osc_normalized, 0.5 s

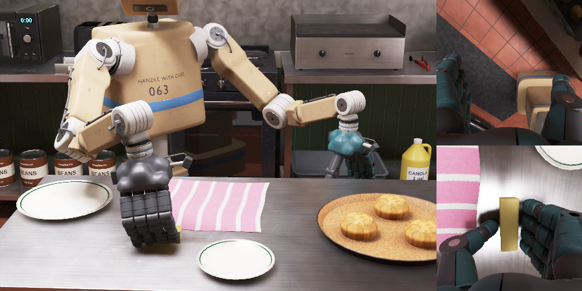R 659 -457 931, 21 5 -98, 70 -71 11, 43, tips 0 -35 179, 43 34 183, 14 34 183, -14 34 183, -43 34 183. L 613 333 807, 0 0 -100, 0 -100 0, 156, tips 0 97 180, 43 -93 183, 14 -93 183, -14 -93 183, -43 -93 183. Camera 1706 -1188 1592, -70 62 -34, 67 75 -1

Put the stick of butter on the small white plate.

[0.002, 0.004, 0.037, 0.000, 0.000, 0.000, 0.64, 0.000, 0.105, -0.008, 0.000, -0.061, -0.001, 0.000, -0.061, -0.001, 0.000, -0.061, -0.001, 0.000, -0.061, -0.001, 0.000, 0.000, 0.000, 0.000, 0.000, 0.000, -1.00, 0.000, 0.000, 0.000, 0.000, 0.000, 0.000, 0.000, 0.000, 0.000, 0.000, 0.000, 0.000, 0.000, 0.000, 0.000]
